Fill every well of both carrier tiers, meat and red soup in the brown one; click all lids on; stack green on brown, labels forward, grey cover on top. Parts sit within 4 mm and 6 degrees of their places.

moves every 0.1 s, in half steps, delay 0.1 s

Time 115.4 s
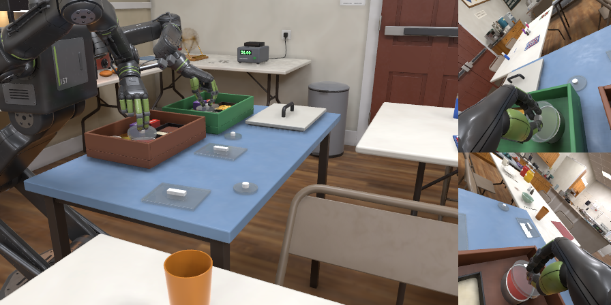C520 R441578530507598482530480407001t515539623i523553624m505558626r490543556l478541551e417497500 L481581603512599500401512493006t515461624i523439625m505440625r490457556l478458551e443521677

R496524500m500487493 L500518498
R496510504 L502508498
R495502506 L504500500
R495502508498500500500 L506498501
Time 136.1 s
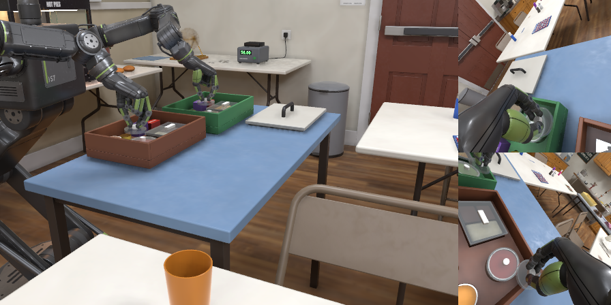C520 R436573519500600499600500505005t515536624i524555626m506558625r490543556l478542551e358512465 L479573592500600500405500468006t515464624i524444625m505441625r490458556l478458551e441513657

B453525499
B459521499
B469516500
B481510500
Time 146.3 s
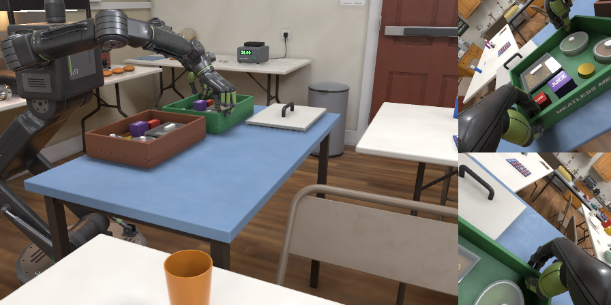C520 R497585592500600500590500456011t515533624i524559625m507558626r490540566l479539560e420516551 L472587661500600500410500545011t515467624i524441625m506441625r490460566l479461559e418528741

Rt500503500i500495500m500500499 Li500505500m500504500
Rt500504501i500500499 Lt500497501i499505500m500505500
Rt500504500i500501499 Lt500495499i499504499m500503499
Rt501506498i499494498m499496499 L496498498t502480492i497510495m499509495r500500498l500499498
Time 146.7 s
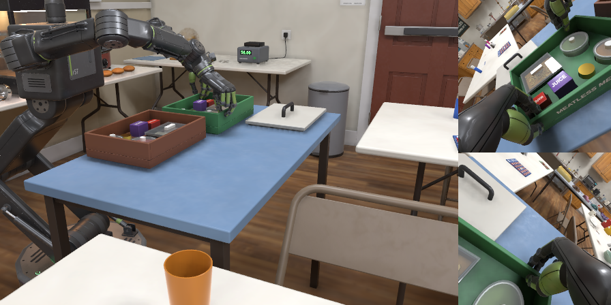C520 R497585592500600500590500456006t515536624i524557626m507558625r490540566l479539560e420516551 L472587661500600500410500545006t515466624i525445626m506445626r490460566l479461559e418528741

Rt502520491i497485495m499489495r500500497l500500498 Lt504467483i496517491m499515490r500500497l501500497
Rt504532483i495479492m499482491l501500497 Lt505464480i495519490m498517489l501499497
Rt505535480i495478490m499482490r500500497 Lt505464481i494520491m500518490r500500497l501499497
R496486500t505536480r500500497l501501497 L496484498i492518491r500500497
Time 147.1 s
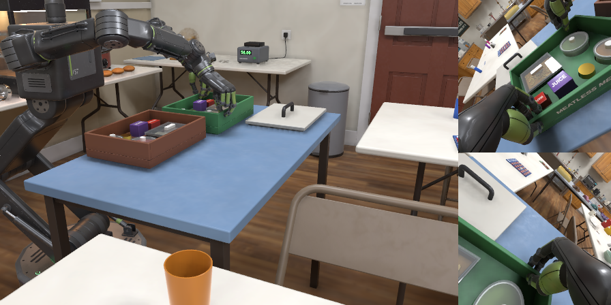C520 R497585592500600500590500456002t515538624i525555625m504555625r490540564l479539558e420516551 L473587661500600500410500544001t516464624i527447625m503447624r490460563l479461557e418528741

R496464500r500500497 L496464498i494520491l500500498
R496436498m502483490l500500498 L498436498i496520490r500500497l500500498
R496410498i496478490r500500497l500500498 L496412498
R489400487 L488402485r500499497l500499498
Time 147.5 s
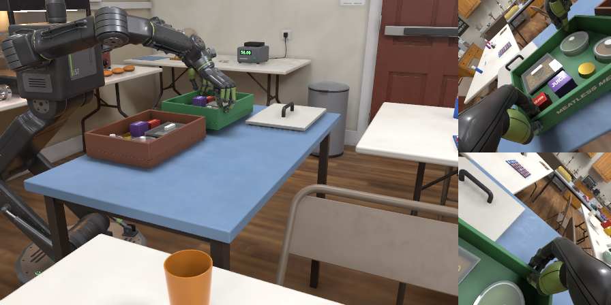C520 R497580592500600500590500456002t514538624i522555626m504555625r490540561l479540555e419513551 L472581661500600500410500545002t516463624i522447625m507447625r490460560l479460554e418527742

R477408466500502500500r500501497l500501498 L477410466e518460480
R466426444 L468426440e532452467
R455444425 L458442423t504464480r499499499l500499499e543452452
R449456414r500501499l500501498 L451454412e548452441
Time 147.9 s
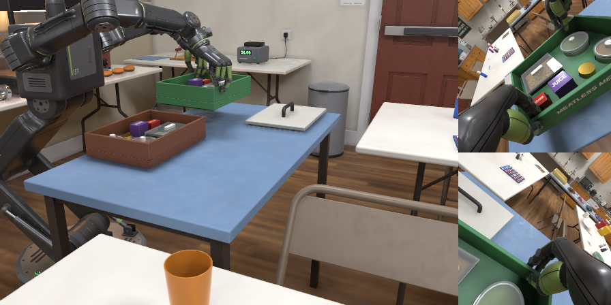C520 R493562585500600500590500455001t515538624i525554626m504555625r490541558l478540553e413504544 L468564654500600500410500545001t516464624i524447625m507447625r490459557l479459552e421519738

R445464412 L447464408e549450431
R445472412 L447472410r500499499e548452423
R445478414502500502500t504536480r500501499 L445478410e545452414
R445482412 L447482408e542454406
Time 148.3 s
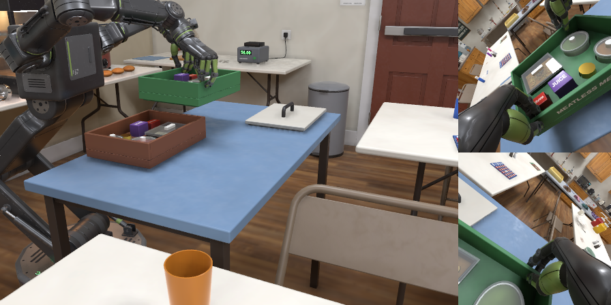C520 R483556569501600500590499455001t515538624i525555626m504555625r490541557l478541551e401499526 L459558638500600500410500545001t516464624i524447625m507447625r490458557l478458551e431509724

R443486410 L447486406e537456397
R443490412 L447490406i495518491r500499499e531460393
R445494412 L447494408e524466388
R445500414 L447500408e516474385
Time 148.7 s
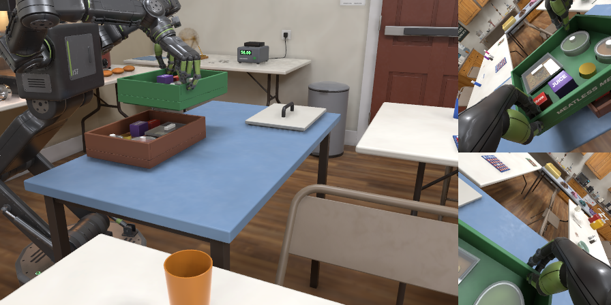C520 R472554549500600500589500455001t515538624i525555626m504555625r490542556l478541551e386501511 L448556618500600500411500545001t516464624i524447625m507447625r490458556l478458551e439499702

R445504414i493478489r499501500 L447504408t503463480i492516492m498516490e508480384
R446510418500500502500 L451508412e501488390
R449514424 L454516419e499496395
R462520444 L464522438498502500500e498506417
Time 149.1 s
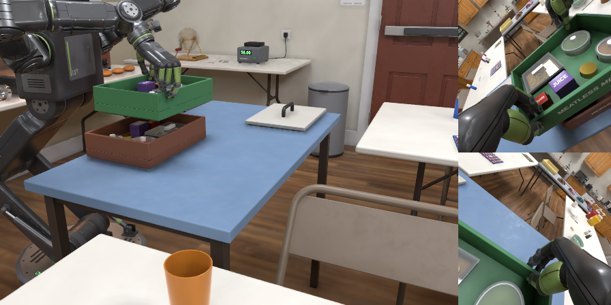C520 R458556526500600500589500455001t515538624i525555626m504555625r490543556l478541551e369507500 L435558595500600501410500544001t517465624i528449625m506448625r490457556l478458551e441494677

R475524467 L480524462e500512446
R487520489 L492518483e501510472
Ri493477488
hold
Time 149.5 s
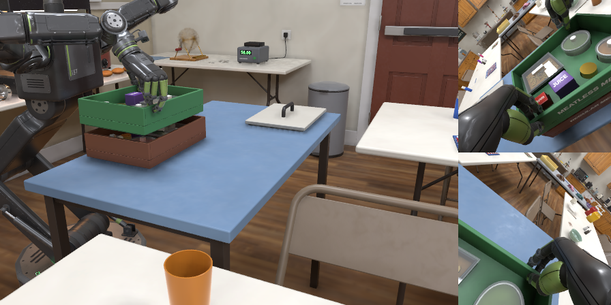C520 R452562516500600500589500455001t515538624i525555626m504555625r490543556l478541551e360513496 L429564586500600501411499545001t517465624i528449625m505448625r490457556l478458551e441496664

R499492508
Li491517491
R501494508500500498500 L504494502500500498500
R507498511502500496500 L510498505500500496500
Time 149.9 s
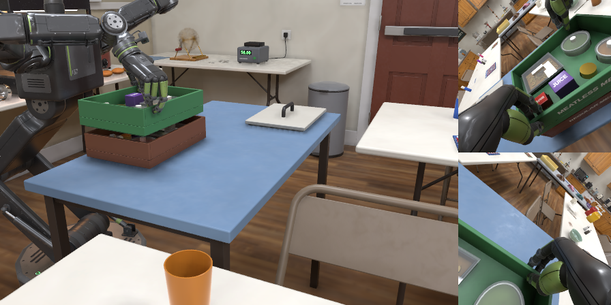C520 R452562516500600500589500455001t514538624i524555626m504555625r490543556l478541551e360513495 L429564586500600500411500545001t516465624i527448625m505448625r490457556l478458551e441496664

R509502511502498496500 L511502507501500494500
R505506511 L508506505
R499510508 L504510502
R497512506 L502512502
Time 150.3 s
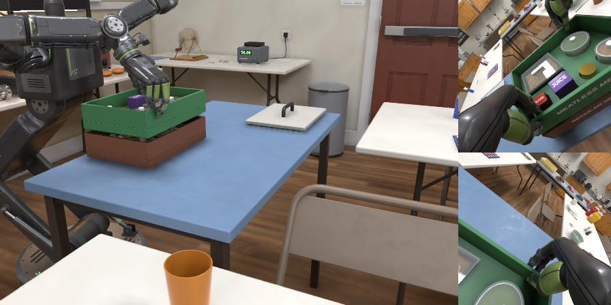C520 R454564517502600501589498455001t514538624i524555626m504555625r490543556l478541551e361514495 L430566586502600501411502545002t515464624i524448625m505448625r490457556l478458551e441496663

R499512506 L502510502
R499510508 L502510502
R499508508500500500500 L504508504
R499506508 L504504504
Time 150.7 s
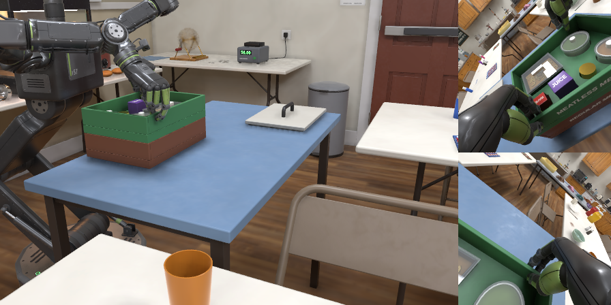C520 R454567517503600501589498455001t514538624i524555626m504555625r490543556l478541551e361515495 L430569586503600501411502545001t515464624i524448625m505448625r490457556l478458551e442498662

hold
hold
R499510508t501519492i497488495m501490495 L504508504t501480492i497509496m500508495
Rt500501500i500500501m500499500 Lt500499500i500500501m500501500
R499508508t500498500i500502500m500502500 L504506504t500502500i500498500m500498500
